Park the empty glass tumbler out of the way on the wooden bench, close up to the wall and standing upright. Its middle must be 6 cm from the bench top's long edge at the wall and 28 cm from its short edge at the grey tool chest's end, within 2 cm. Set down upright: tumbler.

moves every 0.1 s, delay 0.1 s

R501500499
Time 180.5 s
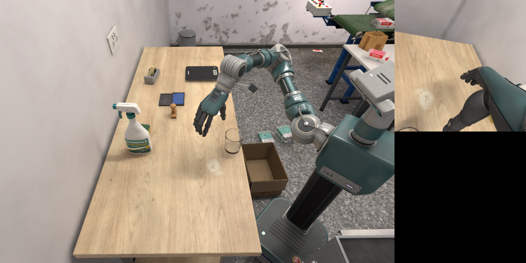C546 R514650403501600500430501428096t515488623i521606624m504606625r487607622l472604602e585621478

R503502501500497499500
R507505504499493497500
R513509509497487493500
R518514512496482490500
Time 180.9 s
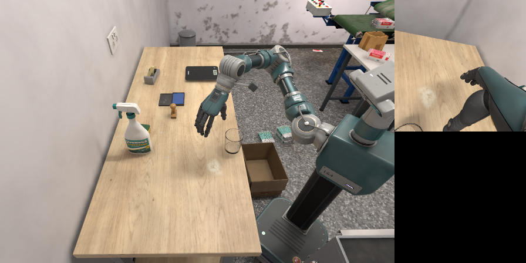C546 R516651404504600499435502424096t515488623i521606624m504606625r487607622l472604602e585623479

R520517514495478489500
R520519513495477489500
R519520513496477489500
R519521512496477488500
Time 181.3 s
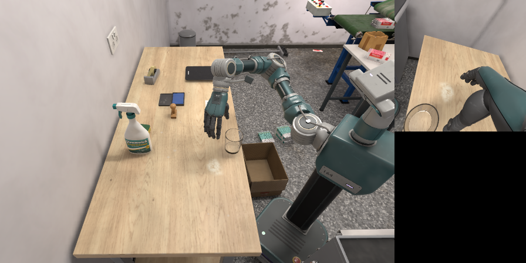C546 R524658410520598496461504408096t515488623i521606624m504606625r487607622l472604602e584633482

R519522512496478488500
R518523512496478488500
R515519509496481491500
R510513506497487493500
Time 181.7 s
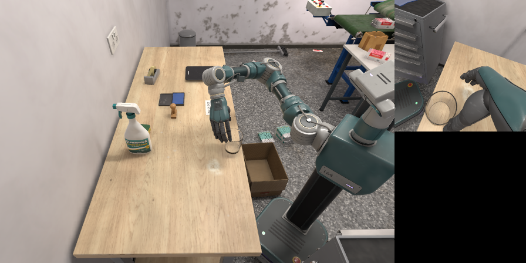C546 R532667415536593499492502400096t515488623i521606624m504606625r487607622l472604602e581639482

R506507503499493496500
hold
hold
hold
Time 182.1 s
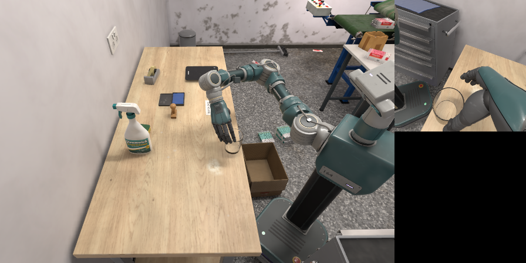C546 R534670417541591500502500400096t515488623i521606624m504606625r487607622l472604602e579640482

hold
hold
R501500498
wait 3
R503503500
R506508501
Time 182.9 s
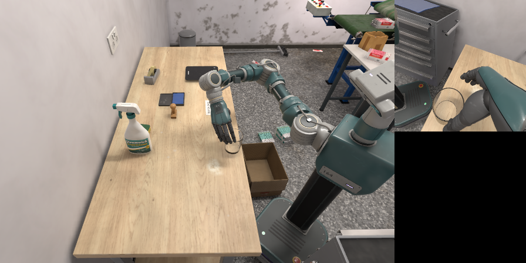C546 R534670416541591500501500400096t515488623i521606624m504606625r487607622l472604602e579640482

R508515501
R508519501
R508521500
R507520500
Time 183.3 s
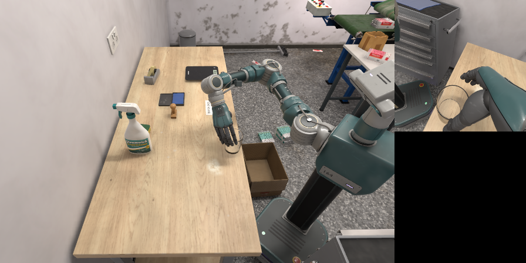C546 R536675417541591500501500400096t515488623i521606624m504606625r487607622l472604602e582641483

R505515499
R503509499
R501504499
hold
